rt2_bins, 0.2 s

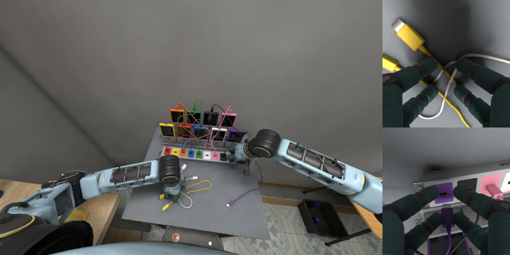R 446 -159 89, 29 14 -95, 6 98 16, 15, tips 19 -15 131, 19 16 131, -19 15 132, -19 -11 131. L 291 98 20, 0 0 -100, 98 -20 0, 20, tips 19 18 131, 19 -18 131, -19 -18 131, -19 18 131. Base. Camera 131 9 624, 66 8 -75, 13 -99 0

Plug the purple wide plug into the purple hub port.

0 130 129 117 122 128 132 220 128 128 128 128 128 128 128 128 128 128 128 128 128 128 128 128 128 128 211 128 128 128 128 128 128 128 128 128 128 128 128 128 128 128
